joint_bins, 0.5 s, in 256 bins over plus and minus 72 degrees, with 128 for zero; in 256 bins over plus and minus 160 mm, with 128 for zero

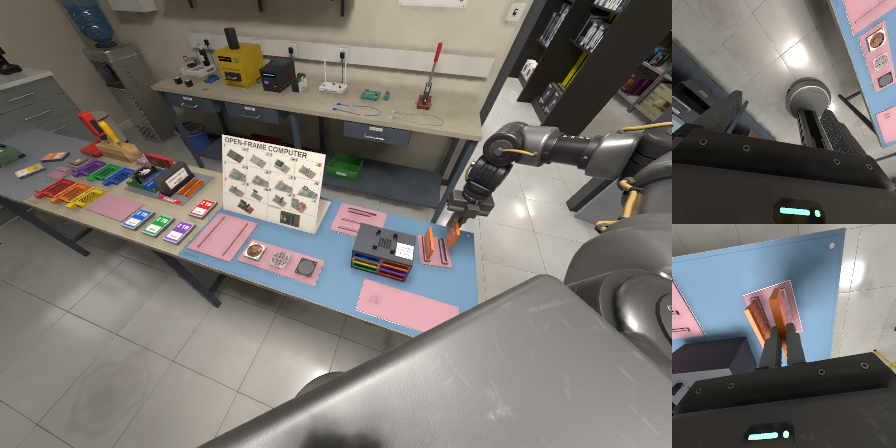R joints 99 77 -117 98 -72 0 -33, 401 -571 138, 0 1 -100, -59 -81 -1, 8. L joints -29 140 34 102 -73 39 135, 477 416 438, 0 0 -100, 0 -100 0, 110. Torso joints 866. Base. Camera 119 -29 697, 59 -25 -77, -39 -92 0

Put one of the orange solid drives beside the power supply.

128 109 132 85 121 142 134 0 128 128 128 128 128 128 128 255 128 128 128 128
